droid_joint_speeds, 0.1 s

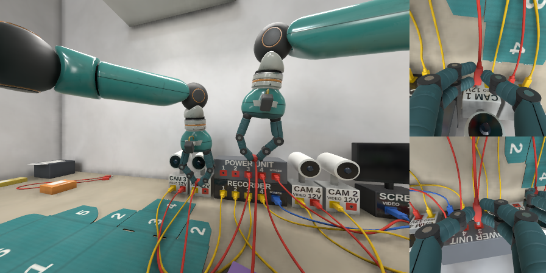R joints 105 51 -67 95 90 -88 -13, 534 -70 1021, 19 10 -98, 13 98 13, 6, tips 0 -12 145, 12 11 146, -12 11 146. L joints 104 43 -77 79 86 -81 -36, 592 79 937, 18 -1 -98, 9 100 1, 6, tips 0 13 145, 12 -10 146, -12 -11 146. Torso joints 449. Base. Head 7 0. Camera 195 11 1063, 99 12 0, 12 -99 0

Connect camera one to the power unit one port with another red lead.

[-0.12, -0.08, -0.03, -0.13, -0.14, 0.18, -0.07, 1.00, 0.000, 0.000, 0.000, 0.000, 0.000, 0.000, 0.000, 0.000, 0.000, -0.16, -0.30, -0.06, -0.49, -0.13, 0.19, -0.21, 1.00, 0.000, 0.000, 0.000, 0.000, 0.000, 0.000, 0.000, 0.000, 0.000, 0.000, 0.000, 0.000, 0.00, 0.00, 0.00]
